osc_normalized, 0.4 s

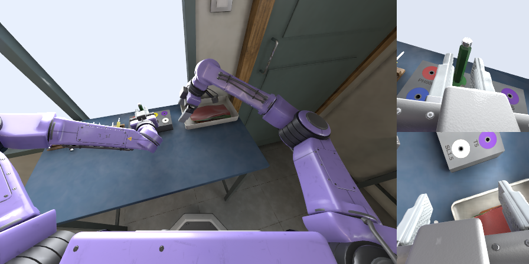R 564 73 109, 3 50 -87, 99 9 9, 93. L 567 255 101, 89 41 -19, 42 -91 1, 26. Base. Head 0 52. Camera 125 0 517, 62 0 -79, 0 -100 0

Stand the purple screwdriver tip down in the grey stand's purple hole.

[0.000, 0.000, 0.000, 0.000, 0.000, 0.000, -0.97, -0.135, -0.062, 0.150, 0.000, 0.000, 0.000, 0.44, 0.000, 0.000, 0.000, 0.000, 0.000]
